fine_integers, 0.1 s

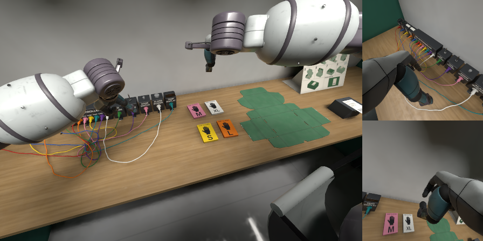R 662 -415 368, 29 -19 -94, 78 -52 35, 6, tips 24 39 133, 27 77 136, 9 54 93. L 713 -11 215, 15 -39 -91, -52 -81 27, 64, tips 23 -1 154, 21 -116 155, 9 -55 93. Base. Head -27 47. Camera 180 -36 656, 61 -31 -73, -45 -89 0
66209,-41486,36781,24894,13242,2422,618,2434,3926,13330,2658,7744,13583,875,5424,9270,71340,-1103,21520,26719,-7185,3581,6379,2266,-120,15374,2128,-11611,15486,892,-5468,9260,0,0,0,-4705,8209

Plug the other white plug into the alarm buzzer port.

66252,-41508,36819,24889,13229,2418,595,2403,3941,13329,2576,7799,13510,876,5427,9284,70619,720,22644,26657,-7900,3306,6757,2205,186,15344,2140,-11757,15469,892,-5470,9272,7,-1,-1,-4696,8206
